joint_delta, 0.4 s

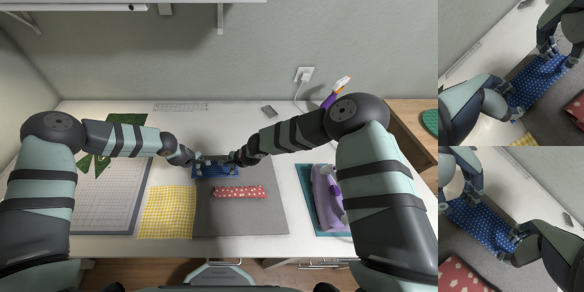R joints 109 7 34 97 23 12 -1, 514 -44 171, -21 20 -96, 98 4 -20, 30, tips 12 18 104, 18 61 105, 3 61 105, -10 62 102. L joints 102 22 48 99 33 15 -14, 510 74 172, -22 -22 -95, -98 5 21, 32, tips 12 -17 104, 18 -62 105, 3 -62 105, -11 -62 102. Torso joints 811. Base. Head 0 52. Camera 131 1 817, 61 0 -79, 0 -100 0

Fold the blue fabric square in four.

R479495495490494506499524t500488500i500512500m500512500r500512500 L481494493490488505498523t500512500i500489500m500489500r500489500 B500500500
